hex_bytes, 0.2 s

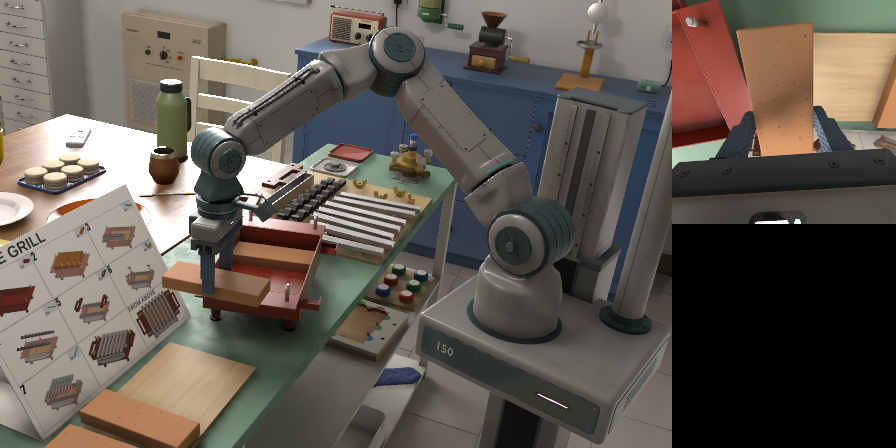R -157 640 1113, 0 100 0, -26 0 -97, 62. Base. Camera 802, 3 43 90, 100 -7 0

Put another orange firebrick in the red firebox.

83F5CA7E180580B78286F800800800
